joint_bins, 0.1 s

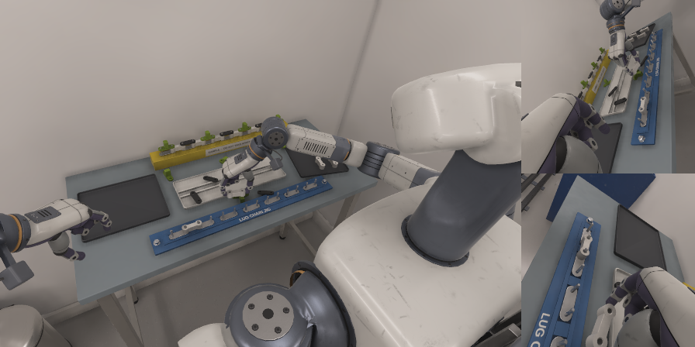R joints 64 23 -66 94 74 -68 -11, 533 37 74, -1 0 -100, 28 96 0, 35, tips 15 12 124, 15 80 125, 7 45 63, -10 43 56, -22 42 51. L joints 80 99 -76 105 137 -65 -62, 420 410 201, 13 -22 -97, -49 84 -26, 34, tips 15 -13 124, 15 -80 125, 7 -43 74, -10 -40 66, -22 -39 60. Torso joints 681. Base. Camera -21 321 712, 62 -41 -67, -49 -87 8

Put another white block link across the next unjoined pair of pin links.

131 119 125 123 134 127 119 54 128 128 128 128 128 128 128 128 128 128 128 128 128 128 128 128 128 129 128 128 127 129 92 128 128 128 128 128 128 128 128 128 128 128 128 128 128 128 127 128 128 128
